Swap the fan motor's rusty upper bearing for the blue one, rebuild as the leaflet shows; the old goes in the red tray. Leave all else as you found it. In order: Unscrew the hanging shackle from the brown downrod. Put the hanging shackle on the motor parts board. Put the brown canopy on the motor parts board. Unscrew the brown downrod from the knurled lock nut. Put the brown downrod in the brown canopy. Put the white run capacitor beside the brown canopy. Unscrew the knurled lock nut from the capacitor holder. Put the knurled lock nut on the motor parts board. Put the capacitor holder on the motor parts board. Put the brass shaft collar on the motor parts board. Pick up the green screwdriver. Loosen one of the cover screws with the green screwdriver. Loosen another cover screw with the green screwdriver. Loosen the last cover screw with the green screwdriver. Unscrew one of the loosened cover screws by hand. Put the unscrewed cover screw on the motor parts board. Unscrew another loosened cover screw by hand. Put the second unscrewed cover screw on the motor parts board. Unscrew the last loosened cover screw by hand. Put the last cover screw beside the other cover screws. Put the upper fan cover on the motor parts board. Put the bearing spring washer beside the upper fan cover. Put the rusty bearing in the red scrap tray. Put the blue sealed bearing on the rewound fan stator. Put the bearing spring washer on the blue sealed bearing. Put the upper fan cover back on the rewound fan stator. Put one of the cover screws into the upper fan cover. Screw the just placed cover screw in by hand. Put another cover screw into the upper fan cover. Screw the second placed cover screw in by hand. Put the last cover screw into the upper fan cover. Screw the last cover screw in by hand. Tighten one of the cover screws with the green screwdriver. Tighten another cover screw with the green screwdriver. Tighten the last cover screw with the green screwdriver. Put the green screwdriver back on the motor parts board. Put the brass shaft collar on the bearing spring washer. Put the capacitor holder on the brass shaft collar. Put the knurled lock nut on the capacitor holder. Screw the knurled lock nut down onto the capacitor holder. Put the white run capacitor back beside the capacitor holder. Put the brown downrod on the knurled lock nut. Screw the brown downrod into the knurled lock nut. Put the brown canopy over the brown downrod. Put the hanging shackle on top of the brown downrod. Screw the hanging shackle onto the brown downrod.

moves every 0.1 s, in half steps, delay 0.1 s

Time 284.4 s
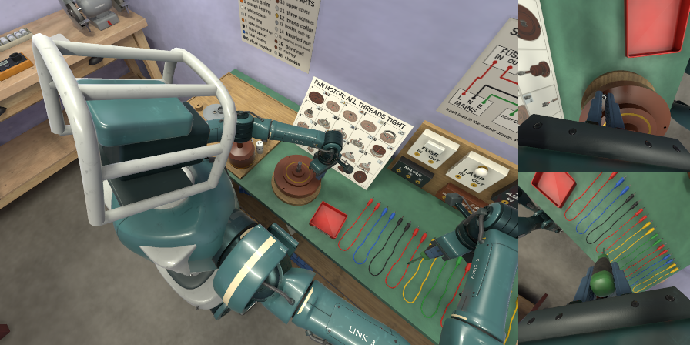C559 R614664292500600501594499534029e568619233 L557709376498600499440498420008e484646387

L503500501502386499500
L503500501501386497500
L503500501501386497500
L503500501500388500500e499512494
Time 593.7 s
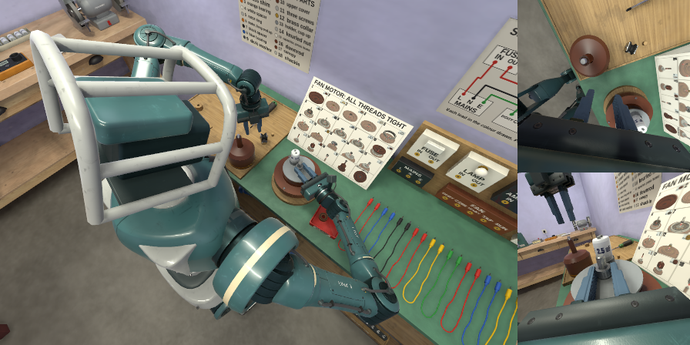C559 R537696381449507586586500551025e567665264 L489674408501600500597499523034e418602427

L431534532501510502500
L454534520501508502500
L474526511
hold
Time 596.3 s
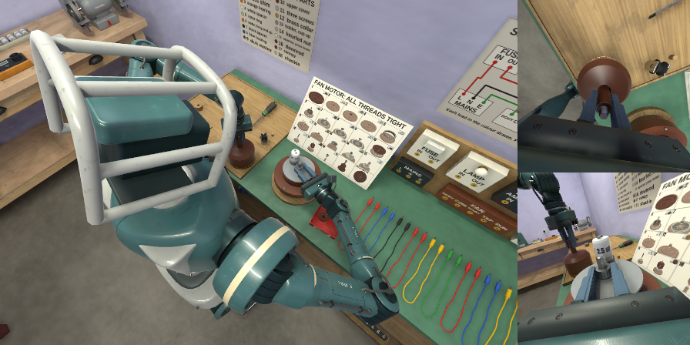C559 R537696381449507586586500551025e567665264 L478696413500600501598500518022e411612429

L500448500
L502434499
L500428500
L500424500e482466491
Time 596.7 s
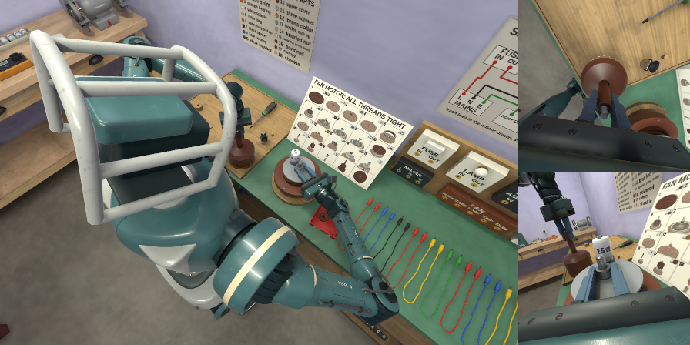C559 R537696381449507586586500551025e567665264 L478683413500600501598500518022e408607427

L500430500
L500446500
L500464500
L500482500
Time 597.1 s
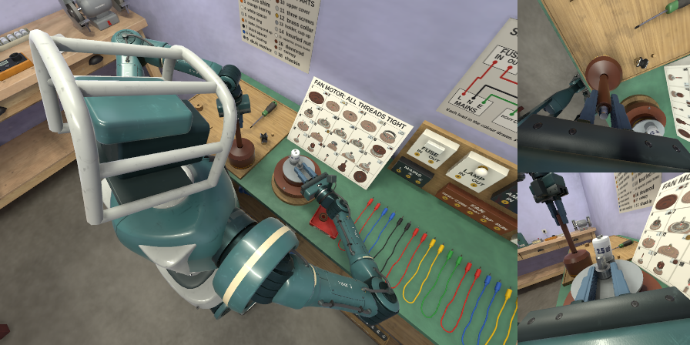C559 R537696381449507586586500551025e567664264 L478672413500600501598500517022e406602426

hold
hold
hold
L511486494499496498500
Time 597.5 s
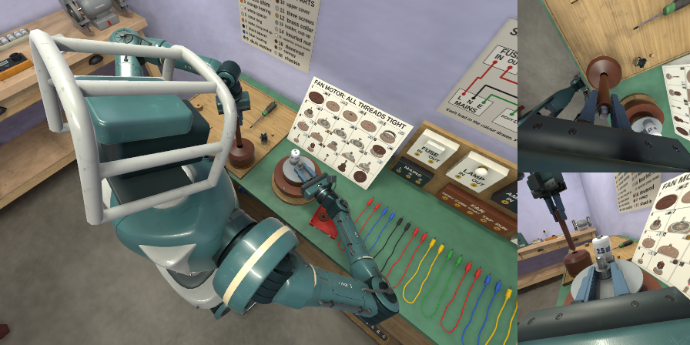C559 R537696381449507586586500551025e567664264 L478670413500600501598500518022e405602426

L525468487500492500500
L542446478500488500500
L556430468500484500500
L563422464500480500500
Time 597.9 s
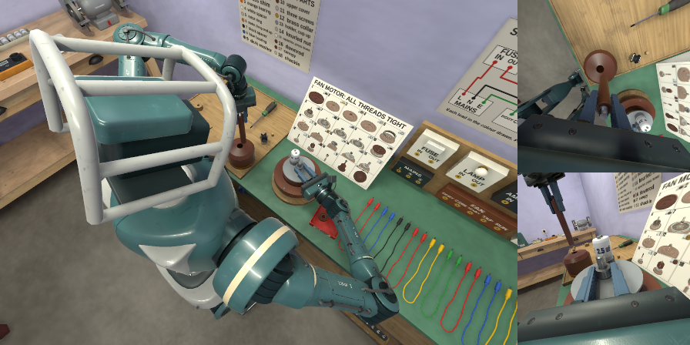C559 R537696381449507586586500551025e567664264 L486660408500600500597500526022e413596425

L568426462500480500500e568448480
L575446458500480500500
L582468454500480500500
L589486450499480498500
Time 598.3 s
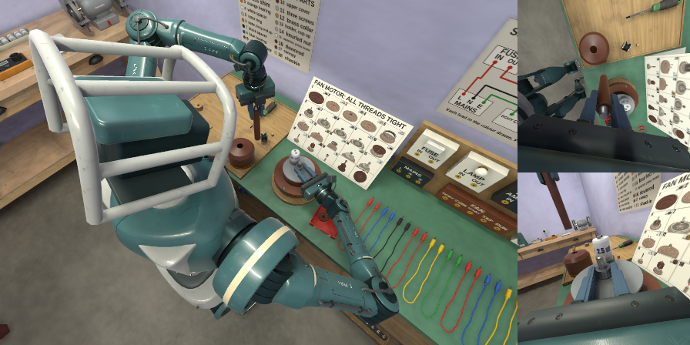C559 R537696381449507586586500551025e567664264 L505648398499600500591500542022e431587420

L594496448501480497500
L594500448502480499500
L594500448500480500500
L593502449499480498500
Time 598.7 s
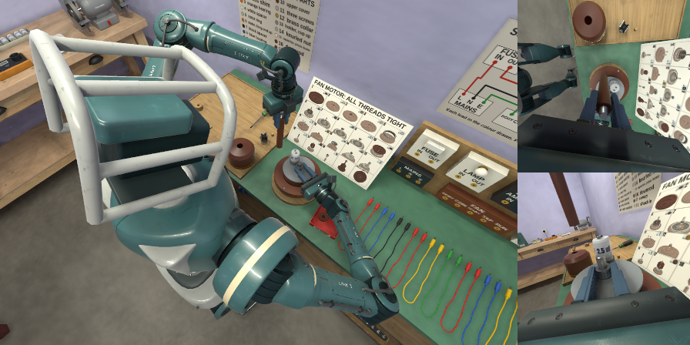C559 R537696381449507586586500551025e567664264 L523648387499600500584501554022e452586412

L584506453499482498500
L561522465502486499500
L535538481502492499500
L515540494
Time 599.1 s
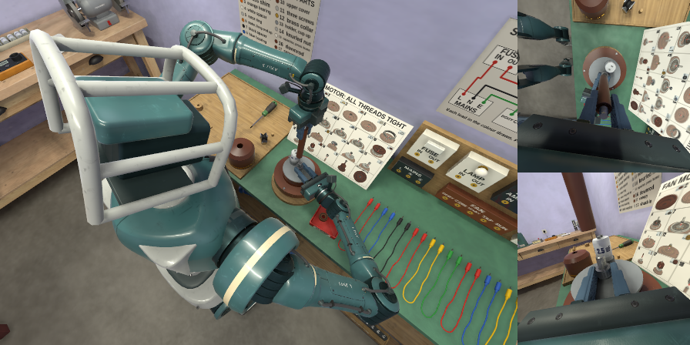C559 R537696381449507586586500551025e567665264 L536652380500600500578500562022e466589404

L504530500
L498516501
L498504501
hold
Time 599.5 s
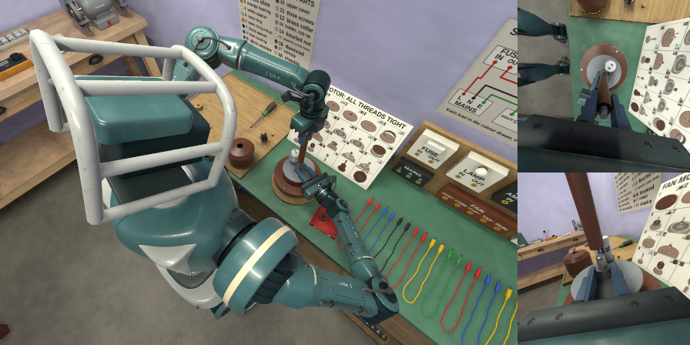C559 R537696381449507586586500551025e567664264 L537656380500600500578500562022e467591404

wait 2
L500500500
L498504501
L498508501
L499510503
L499510503
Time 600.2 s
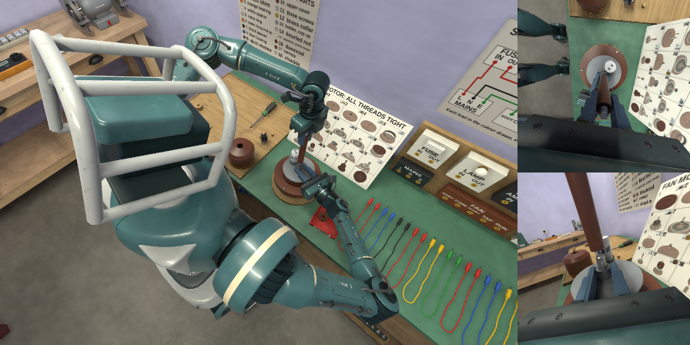C559 R537696381449507586586500551025e567664264 L537658380500600500578500562022e467591404

L498514501
L497516499
L500516500
L500514500
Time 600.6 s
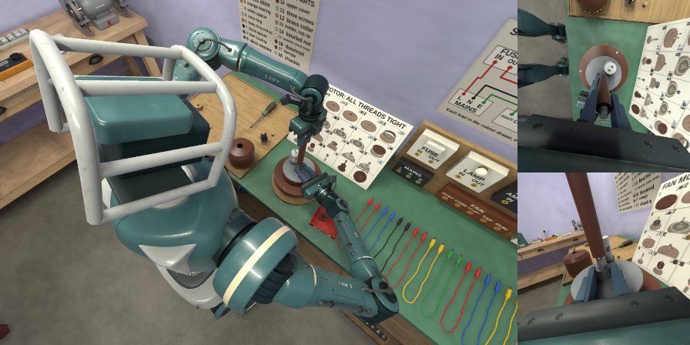C559 R537696381449507586586500551025e567664264 L537661380500600500578500562022e467593405

L498510501
hold
L498502501
hold
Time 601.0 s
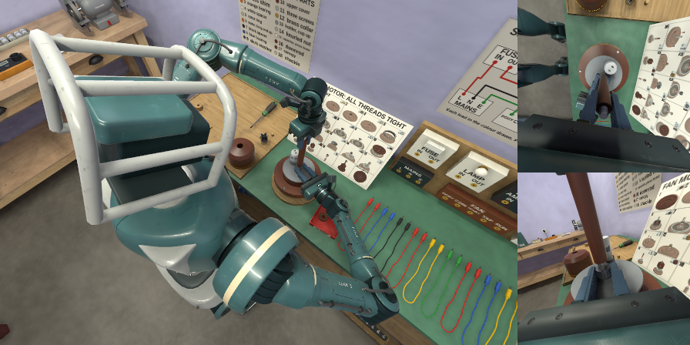C559 R537696381449507586586500551025e567664264 L536662380500600500578500562022e467593405

hold
L500502500501546502500
L500502500501592502500
L498502501500610500500e500516509
L498502501500614500500
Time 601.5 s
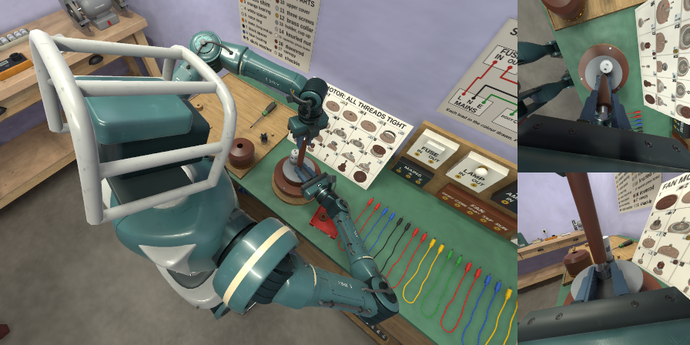C559 R537696381449507586586500551025e567664264 L537662380500600500599500514022e467596407

L498502501501614502500
L500502500501612502500
L498502501501610502500
L498502501501612502500
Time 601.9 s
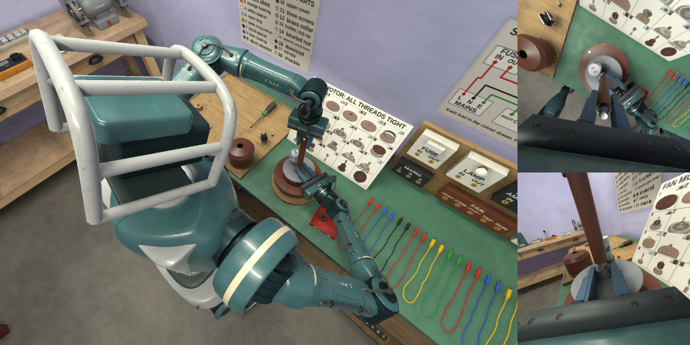C559 R537696381449507586586500551025e567664264 L537662380501600500570499428022e467600408

L498502501501614502500
L498502501501612502500
L498502501501610502500
L498502501501612502500
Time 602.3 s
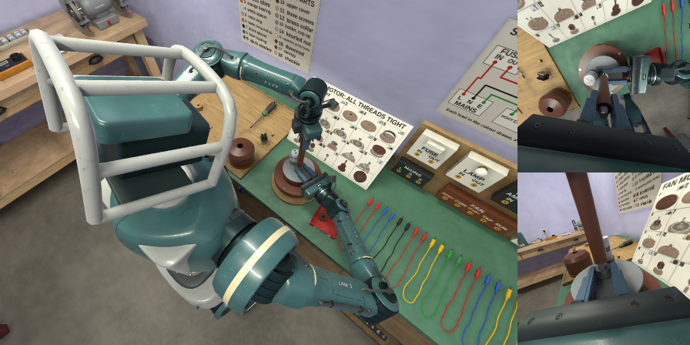C559 R537696381449507586586500551025e567664264 L537662380501600500504500400022e467604410

L498502501501612502500
L498502501501612502500
L498502501501612502500e503510501
L498502501501614502500
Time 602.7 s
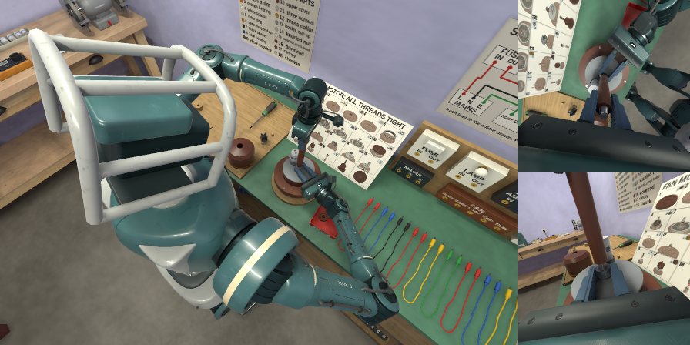C559 R537696381449507586586500551025e567664264 L536662380501600500429500430022e467607411

L498502501501614502500
L498502501501612502500
L498502501501612502500
L498502501501614502500
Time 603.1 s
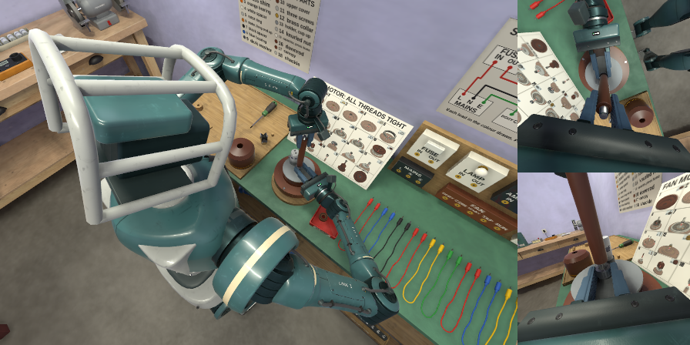C559 R537696381449507586586500551025e567664264 L536663380501600499400501506022e467609411

L500502500501614502500
L500502500501612502500
L498502501501612502500
L498502501501614502500
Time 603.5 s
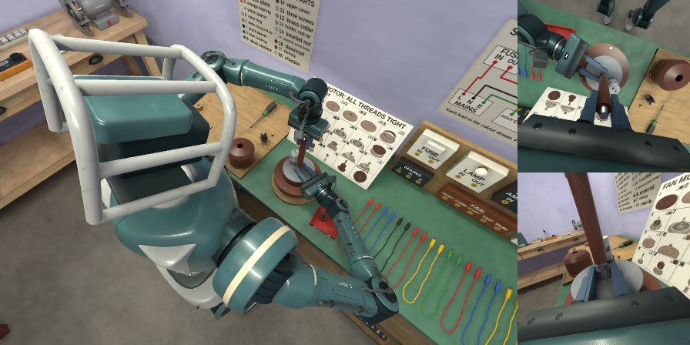C559 R537696381449507586586500551025e567664264 L536663380500600499438501578022e468612411

L498502501501612502500e502504499
L498502501501596502514
L500502500501520502512
L500502500501436502500
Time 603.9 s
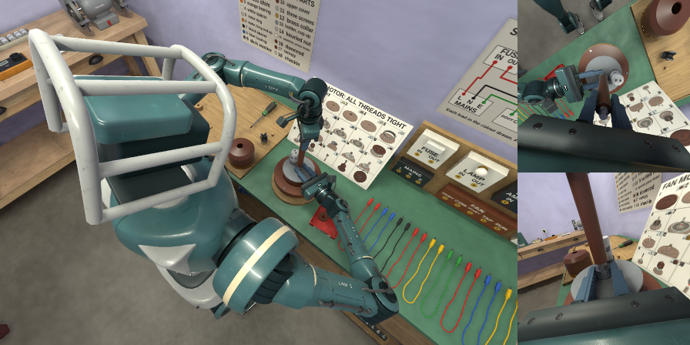C559 R537696381449507586586500551025e567664264 L536663380500600500481500598034e468613411

L502500499500396500500
L500500500500388500500
L500500500500388500500e499486498
L500498500500388500500
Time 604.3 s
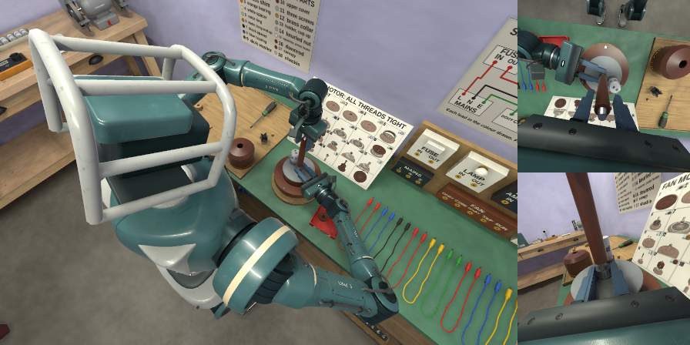C559 R537696381449507586586500551025e567664264 L536663380500600500415500552034e468611411

L500498500500386500500
L500500500500388500500
L500500500500386500500
L500500500500386500500
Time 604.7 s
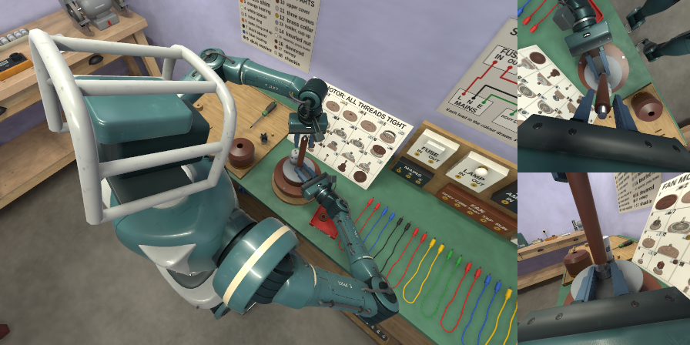C559 R537696381449507586586500551025e567664264 L536663380500600500404500472034e468609411

L500500500500386500500
L500500500500388500500e500482496
L500500500500388500500
L500500500500388500500
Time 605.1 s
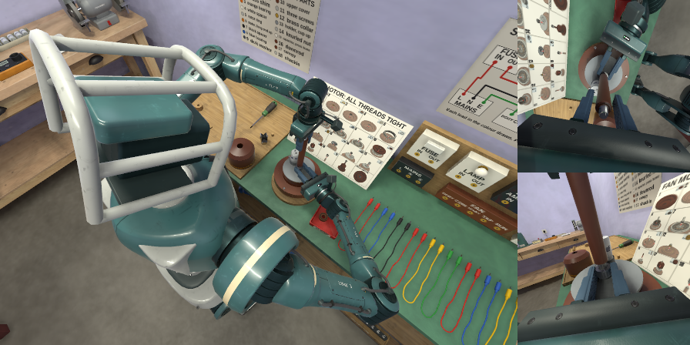C559 R537696381449507586586500551025e567665264 L536663380500600500457500410034e467606410

L500500500500390500500
L500500500500388500500
L502500499500386500500
L500500500500388500500
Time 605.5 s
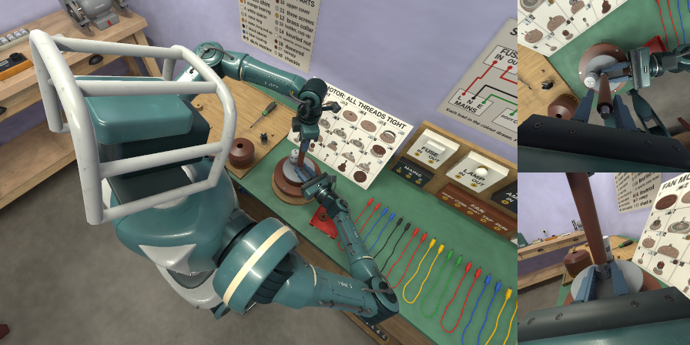C559 R537696381449507586586500551025e567664264 L536663380500600500537500407034e467603409

L500500500500388500500
L499498498500386500500e500476491
L500500500500386500500
L500500500500386500500
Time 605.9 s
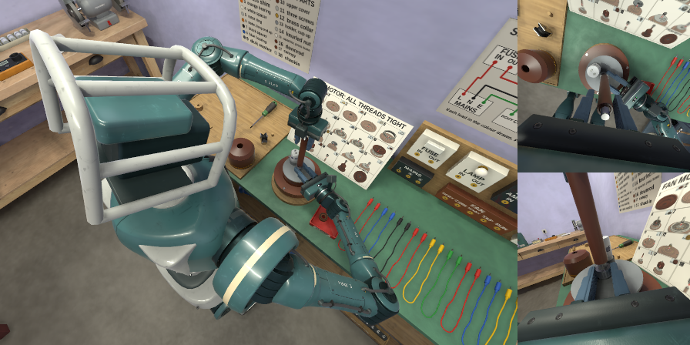C559 R537696381449507586586500551025e567665264 L536663380501600500590499456034e467599408

L500500500500388500500
L500500500500388500500
L500500500500388500500
L500500500500402500478
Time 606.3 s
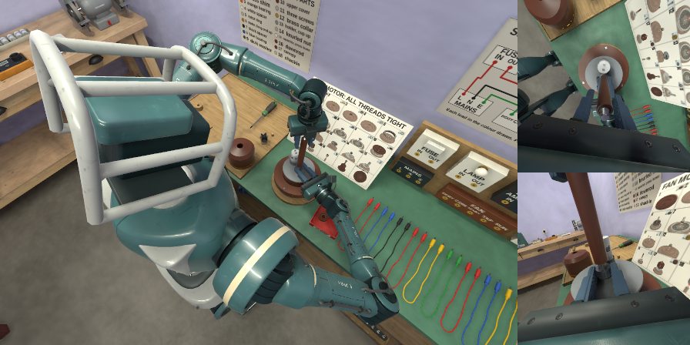C559 R537696381449507586586500551025e567665264 L536663380501600500593499537034e467595406

L500498500500480500500
L500500500498564501500
L500500500498604501500
L499500498500612500500
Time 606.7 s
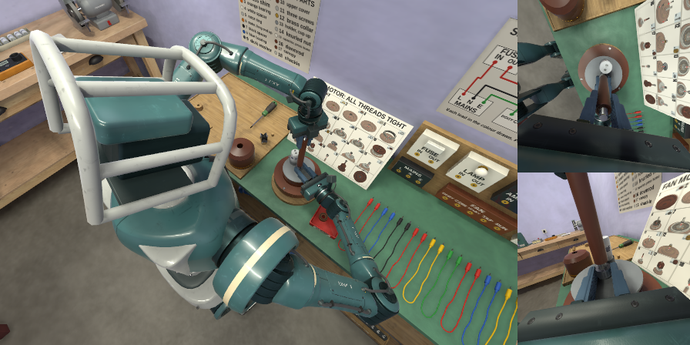C559 R537696381449507586586500551025e567664264 L537663380500600500600500504022e467597407

L499500498500612500500
L497500499501614502500
L497500499501612502500
L497500499501612502500
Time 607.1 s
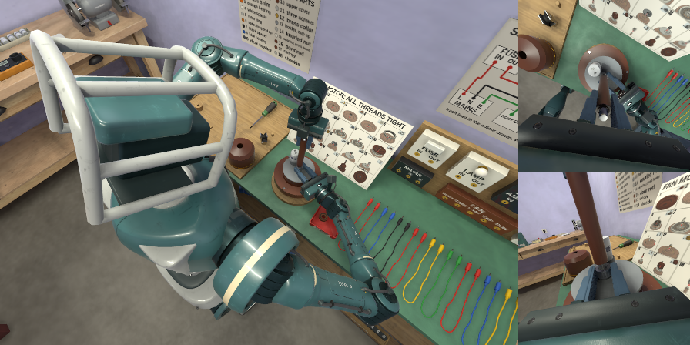C559 R537696381449507586586499551025e567665264 L537663380501600500576499435022e467601409

L498500501499612503500
L498500501499612503500e501508502
L498500501501612502500
L497500499501612502500
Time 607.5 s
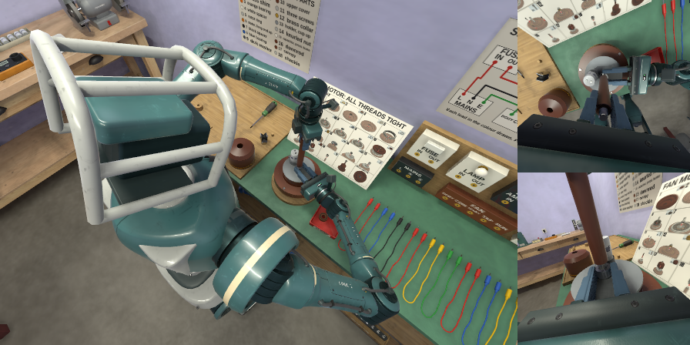C559 R537696381449507586586499551025e567664264 L537663380501600500504500400022e467604410

L496500502501614502500
L496500502501612502500
L496500502501612502500
L498500501501612502500
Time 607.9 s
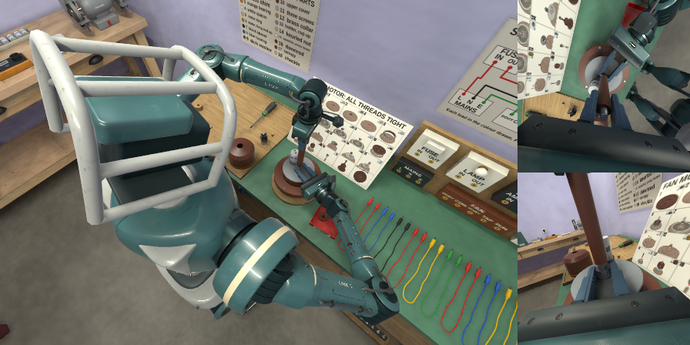C559 R537696381449507586586500551025e567664264 L537663380501600499429500430022e467607411

L498500501501614502500
L499500503501612502500
L499500503501612502500
L499500503501614502500
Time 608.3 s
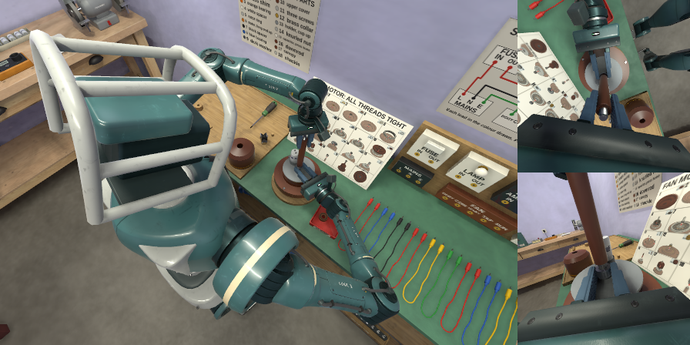C559 R537696381449507586586500551025e567664264 L537663380500600499400500506022e468610411

L498500501503614501500
L498500501502614499500
L499500503500612500500
L501500502501612502500
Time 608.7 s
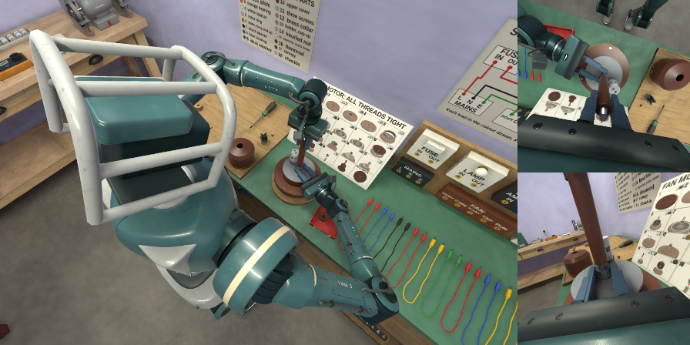C559 R537696381449507586586500551025e567664264 L536663380500600499437501578022e468612411

L500500500503614501500e502502499
L500500500502606499500
L498500501500566500500
L500500500500524500500
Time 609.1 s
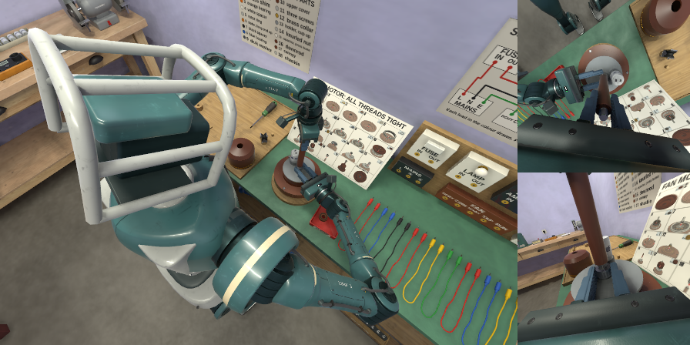C559 R537696381449507586586500551025e567664264 L536663380500600499502501600022e468613411

L500500500
hold
L500500500501492502514
L500500500501454502512
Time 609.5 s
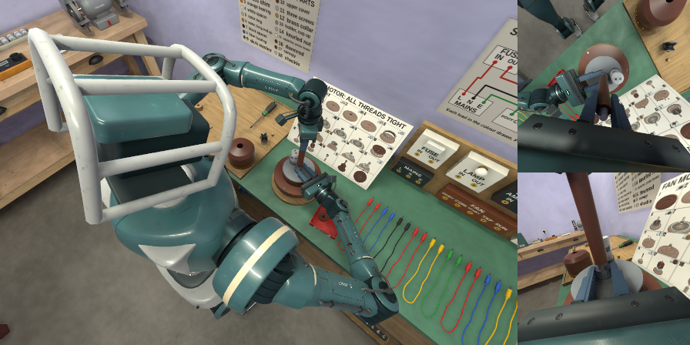C559 R537696381449507586586500551025e567664264 L536663380500600500498500600031e468613411

L500500500500412500500
L500500500500392500500
L500500500500388500500e499488498
L500500500500388500500
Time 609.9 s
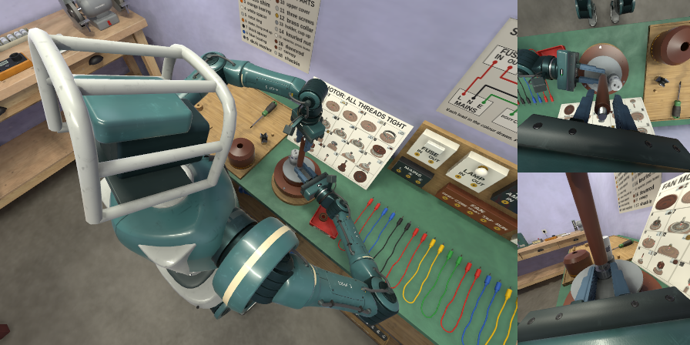C559 R537696381449507586586500551025e567664264 L536663380500600500435500576034e468612411

L500500500500388500500
L500500500500386500500
L500500500500388500500
L499500498500388500500
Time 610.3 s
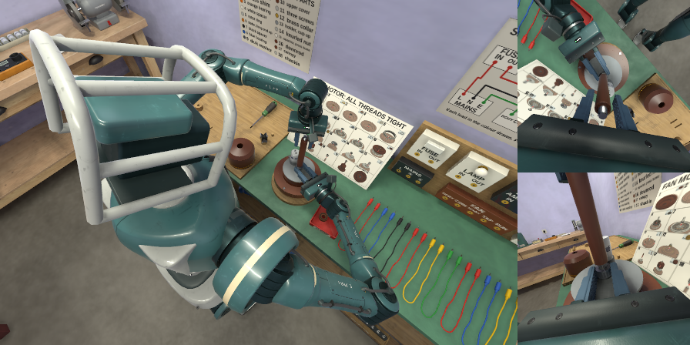C559 R537696381449507586586500551025e567664264 L536663380500600500400500503034e468610411

L500500500500388500500e499486498
L500500500500388500500
L500500500500388500500
L500500500500388500500
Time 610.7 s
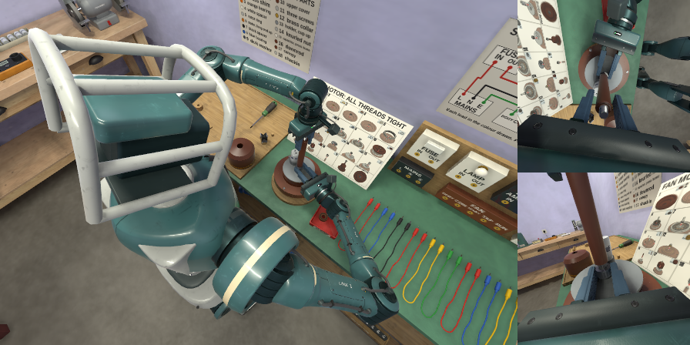C559 R537696381449507586586500551025e567664264 L536663380500600500439500421034e468607410

L500500500500388500500
L500500500500388500500
L500500500500388500500e499480494
L500500500500388500500
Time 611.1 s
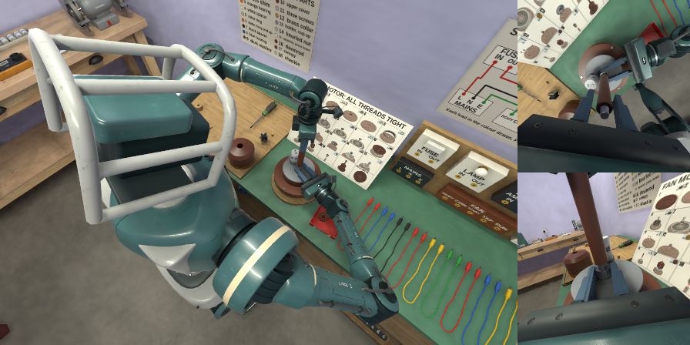C559 R537696381449507586586500551025e567664264 L536663380500600500507500400034e467604410

L500498500500386500500
L499500498500386500500
L500500500500390500500
L500500500500388500500
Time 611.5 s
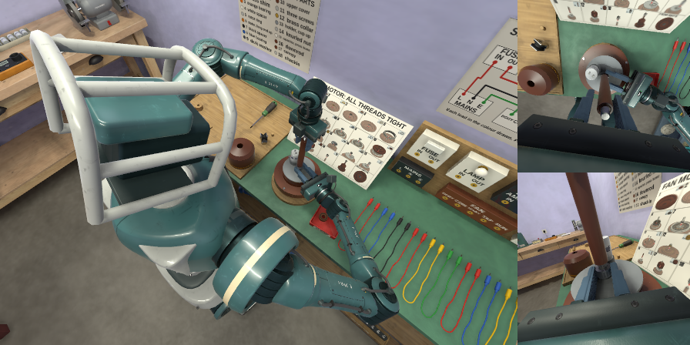C559 R537696381449507586586500551025e567665264 L536663380500600499585500447034e467601409

L500500500500388500500
L500500500500388500500
L500500500500388500500
L500500500500386500500
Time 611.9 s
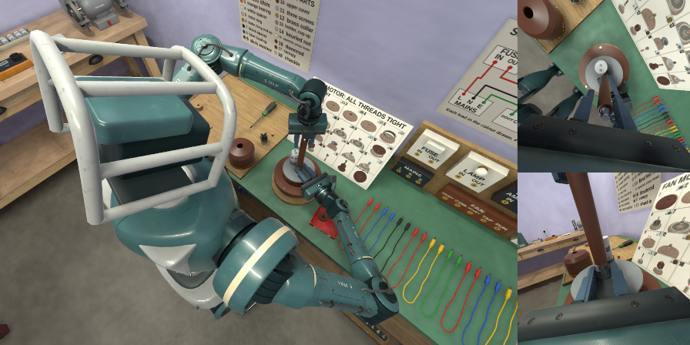C559 R537696381449507586586500551025e567665264 L536663380501600500596499527034e467597407

L500500500500402500478
L500498500500482500500
L500498500500564500500
L500500500500604500500e501514506
